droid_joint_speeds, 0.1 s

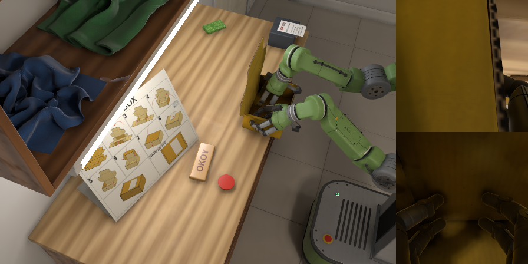R joints -19 9 44 63 38 -122 -33, 600 -34 884, 30 3 -95, -5 100 1, 48, tips 18 -30 146, 18 33 147, -18 31 147, -18 -31 146. L joints -17 -17 43 91 9 -84 -45, 596 105 905, 74 3 -67, -7 100 -2, 3, tips 18 12 143, 18 -7 140, -18 -10 141, -18 10 142. Torso joints 680. Base. Camera 472 966 1999, 22 -55 -81, -92 -38 0

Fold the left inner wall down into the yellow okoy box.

[0.00, 0.00, 0.00, 0.00, 0.00, 0.00, 0.00, 0.59, 0.000, -0.010, 0.004, 0.000, -0.011, 0.001, 0.000, 0.000, 0.000, 0.000, 0.000, 0.000, 0.00, 0.00, -0.11, -0.05, -0.09, 0.20, -0.03, 1.00, 0.001, 0.030, 0.011, 0.000, -0.026, 0.016, 0.000, -0.042, 0.014, 0.000, 0.030, 0.020, 0.000, 0.000, 0.000, 0.00]
